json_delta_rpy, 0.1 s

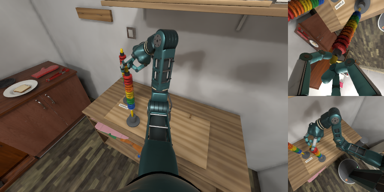R 508 293 486, -18 62 -76, -90 -42 -13, 30, tips 0 -21 145, -19 -11 99, -25 14 154. Base. Head 23 45. Camera 105 33 772, 65 28 -70, 40 -92 0

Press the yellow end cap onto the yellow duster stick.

{"arm": {"grip": 0.16, "thumb": {"thumb_x": 0.0, "thumb_y": 2.2, "thumb_z": -0.5}, "middle": {"middle_x": 1.0, "middle_y": -0.6, "middle_z": -0.2}}}
